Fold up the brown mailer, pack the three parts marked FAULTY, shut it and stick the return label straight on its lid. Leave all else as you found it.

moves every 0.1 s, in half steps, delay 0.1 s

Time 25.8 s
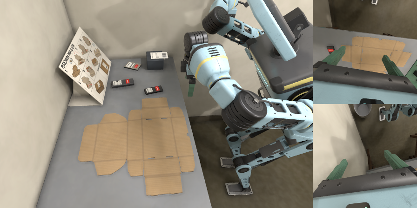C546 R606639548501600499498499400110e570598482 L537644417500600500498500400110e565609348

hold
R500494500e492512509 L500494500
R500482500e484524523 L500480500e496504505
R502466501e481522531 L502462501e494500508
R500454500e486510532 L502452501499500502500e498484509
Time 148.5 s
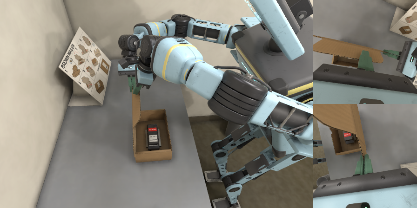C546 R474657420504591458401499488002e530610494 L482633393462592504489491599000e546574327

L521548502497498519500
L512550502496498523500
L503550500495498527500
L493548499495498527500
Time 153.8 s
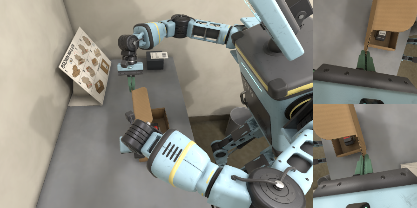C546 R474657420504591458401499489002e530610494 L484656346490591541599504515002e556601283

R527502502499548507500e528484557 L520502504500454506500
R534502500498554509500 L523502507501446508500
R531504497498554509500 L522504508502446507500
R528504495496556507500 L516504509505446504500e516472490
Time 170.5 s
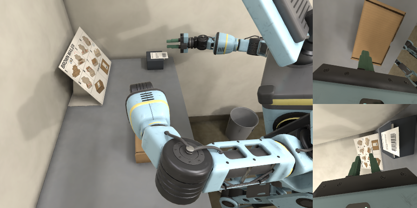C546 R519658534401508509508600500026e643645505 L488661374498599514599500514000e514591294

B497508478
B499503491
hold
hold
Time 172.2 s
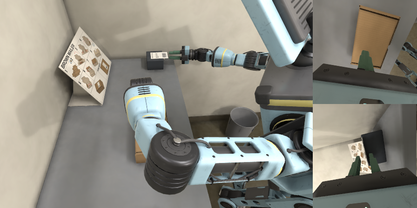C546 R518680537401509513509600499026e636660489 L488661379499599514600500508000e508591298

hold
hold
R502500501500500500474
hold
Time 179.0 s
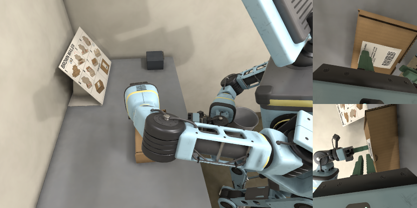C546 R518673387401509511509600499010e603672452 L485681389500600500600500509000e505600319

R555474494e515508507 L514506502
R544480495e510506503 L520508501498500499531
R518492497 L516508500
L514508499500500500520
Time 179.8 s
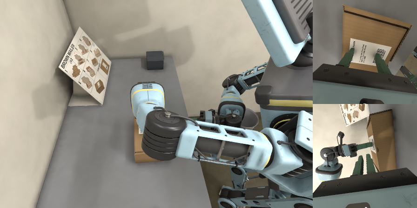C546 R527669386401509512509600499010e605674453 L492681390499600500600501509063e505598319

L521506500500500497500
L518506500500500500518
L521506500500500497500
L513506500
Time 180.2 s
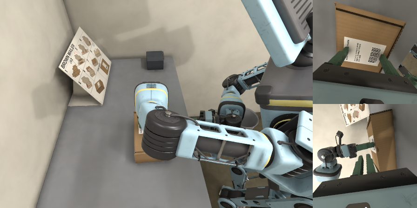C546 R527669386401509512509600499010e605674453 L496681391498600500600502509095e505597319

hold
hold
R523478498499500492540 L505470497
R546456495499500483540 L506434492
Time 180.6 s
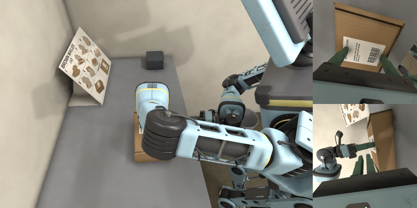C546 R528667386401512512512599499014e605674452 L497679390499600500600501509095e506596319

R556448492498500480540 L505422478506500500500
R552452494497500482540e487496481 L509434458508500499500e510466432
R531472495497500487537 L511446441511500499500
R508490499 L510456435513500500500
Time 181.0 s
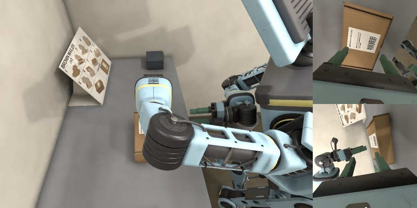C546 R539658384404524511524597497072e603673450 L499663382499600506600500509095e508589304

R500500500 L509462440510500501500
L508466447508500499500
L507476464506500500500
L504488480503500500500
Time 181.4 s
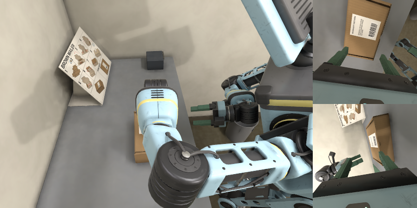C546 R539657384404524511524597497080e603673450 L500657371499599513600500509095e511589290

L501496493
hold
L500500500500500500500
hold
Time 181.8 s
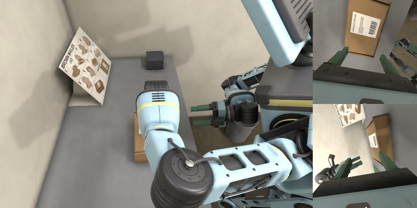C546 R539658385404524511524597497080e603673450 L500656369499599514600500509095e512589286

L500500500
hold
hold
hold
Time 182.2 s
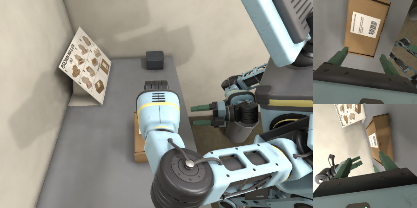C546 R539658384404524511524597497080e603673449 L500656369499599514600500509095e512589286

hold
hold
hold
hold
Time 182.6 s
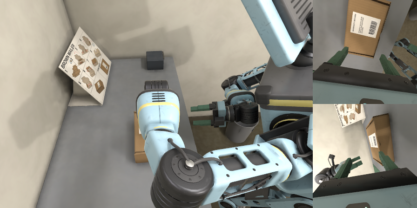C546 R539658384404524511524597497080e603673449 L500656369499599514600500509095e512589286

done
